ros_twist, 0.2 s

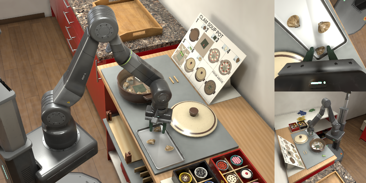R 382 -283 33, 0 0 -100, -58 82 0, 45. Base. Camera -408 -944 1179, 52 53 -67, 72 -69 2

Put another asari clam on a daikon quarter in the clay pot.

twist: {linear: {x: 0.000, y: 0.000, z: 0.000}, angular: {x: 0.00, y: 0.00, z: 0.00}}
gripper: {position: 0.031}
cmd_vel: {linear: {x: 0.000, y: 0.000}, angular: {z: 0.00}}
